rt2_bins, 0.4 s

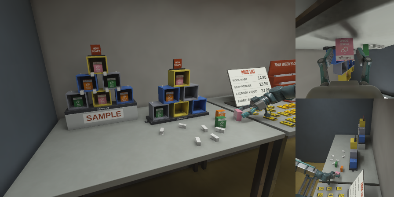R 699 104 44, 37 73 -57, -90 44 0, 67. Base. Camera 75 904 400, 92 -27 -27, -30 -95 -4

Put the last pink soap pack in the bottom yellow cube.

0 128 128 128 128 128 128 130 128 128 128
